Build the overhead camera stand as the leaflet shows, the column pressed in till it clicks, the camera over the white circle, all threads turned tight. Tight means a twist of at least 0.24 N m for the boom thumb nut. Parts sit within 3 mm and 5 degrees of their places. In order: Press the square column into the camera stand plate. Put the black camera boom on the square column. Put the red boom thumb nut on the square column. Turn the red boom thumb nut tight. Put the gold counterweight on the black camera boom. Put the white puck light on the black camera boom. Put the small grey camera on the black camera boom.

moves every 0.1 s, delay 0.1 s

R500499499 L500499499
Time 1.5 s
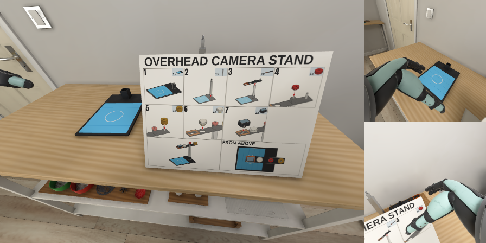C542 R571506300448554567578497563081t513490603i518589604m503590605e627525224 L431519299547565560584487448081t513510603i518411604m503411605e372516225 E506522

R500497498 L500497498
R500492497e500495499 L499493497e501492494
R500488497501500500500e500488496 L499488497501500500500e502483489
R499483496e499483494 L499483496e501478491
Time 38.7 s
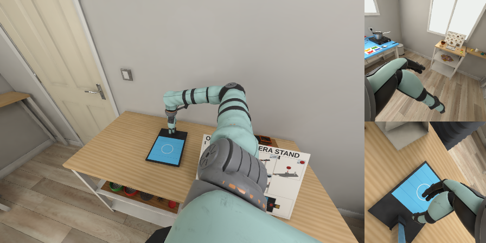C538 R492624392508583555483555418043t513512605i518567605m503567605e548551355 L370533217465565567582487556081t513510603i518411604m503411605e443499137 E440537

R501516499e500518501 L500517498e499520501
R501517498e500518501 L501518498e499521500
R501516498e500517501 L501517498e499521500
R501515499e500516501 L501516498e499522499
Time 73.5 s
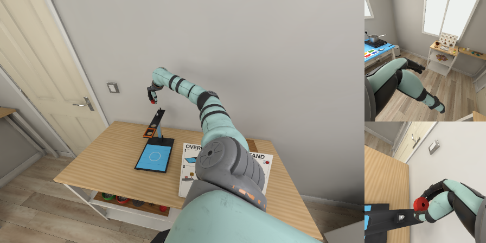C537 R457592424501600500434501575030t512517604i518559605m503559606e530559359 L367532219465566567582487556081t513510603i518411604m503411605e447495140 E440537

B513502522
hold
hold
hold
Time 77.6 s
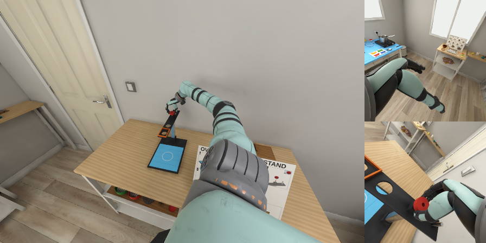C537 R483612423501600500409501541030t512517605i518559605m504559606e546567356 L366532219465565567582487556081t513510603i518411604m503411605e443495142 E440537

R501499498500546500500t500511498m500495499
R501499498500550500500t501513497i499492498m500494498
R500500498500552500500m500493498
R500499498500554500500t502511498
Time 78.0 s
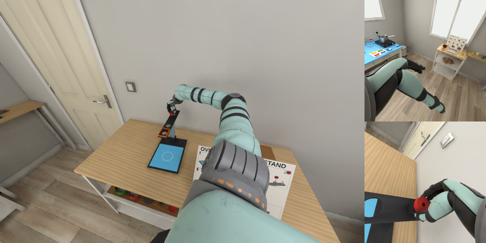C537 R483612423501600499461501592029t511518604i518560605m503560606e549557356 L366532219464565567582487556081t513510603i518411604m503411605e443495142 E440537

R501499498501555500500
R501499498501556500500
R500499498501556499500
R500499498500554499500
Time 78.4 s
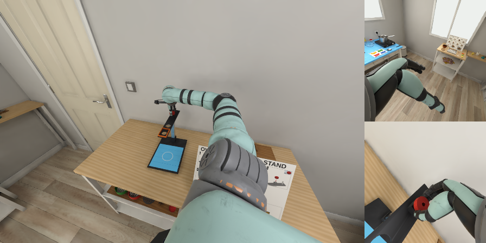C537 R484612423499600499533501594029t513518604i518560605m503560606e535563359 L366532219465565567582487556081t513510603i518411604m503411605e444495142 E440537

R500498497500551499500
R500499497500545499500t500510498i500493499m500495499
R500499497501528499500t500504500i500497500m500498500
R500498497501509499500t500499500i500501500m500501500
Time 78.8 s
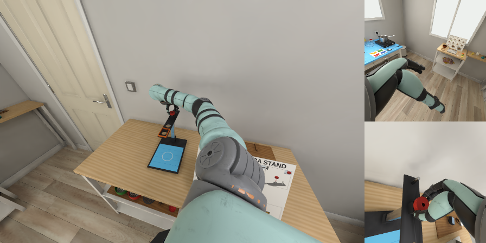C537 R484612423500600500586501551029t513518605i518560605m503560606e517567359 L367532219464565567582487556081t513510603i518411604m503411605e444495142 E440537

R501499497500486499500i500501500m500501500
R501499497500466500500t500498500i500502500m500502500
R501498498500454500500t500498500i500502500m500502500
R501498499499448500500t500496500i500504500m500504500
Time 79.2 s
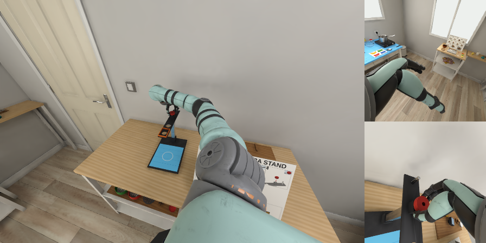C537 R484613423501600500560499580035t513515605i518563605m503562606e530565359 L367531219465565567582487556081t513510603i518411604m503411605e444495142 E440537

R501498499499445501500
R500497498500445501500t500498500i500502500m500504500
R500497498500445501500m500502499
R500497499499445501500
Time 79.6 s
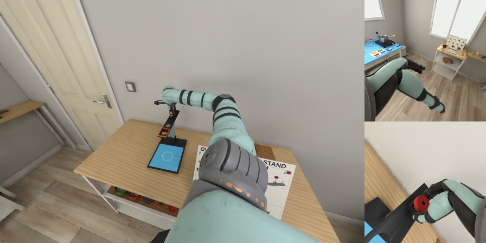C537 R484613423502600499480501598041t513512605i518566605m503566606e547559356 L366531219465565567582487556081t513510603i518411604m503411605e443495142 E440537

R500497500499446502500m500500499
R501497501500448502500
R501496501501451502500
R500497501500455501500t500502500i500498500m500499500
